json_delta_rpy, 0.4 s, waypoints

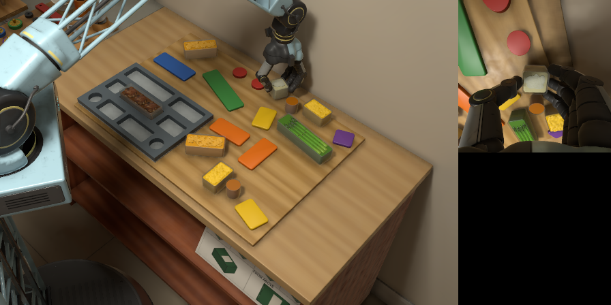R 823 360 66, 0 0 -100, 99 10 0, 47, tips 0 -35 176, 30 33 178, 0 36 179, -30 31 177. Base. Camera 280 -861 1243, 20 63 -75, 96 -28 2

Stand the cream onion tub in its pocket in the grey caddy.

{"arm": {"position": {"x": -28.0, "y": 9.0, "z": 71.1}, "rotation": {"roll": 0.1, "pitch": -0.2, "yaw": 1.0}, "grip": 0.21, "thumb": {"thumb_x": 0.0, "thumb_y": 9.1, "thumb_z": -2.1}, "index": {"index_x": 0.0, "index_y": -5.8, "index_z": -1.1}, "middle": {"middle_x": 0.0, "middle_y": -9.8, "middle_z": -2.1}, "ring": {"ring_x": 0.0, "ring_y": -2.7, "ring_z": -0.1}}, "base": {"forward": 0.1, "left": 0.0, "turn_left": 0.0}}
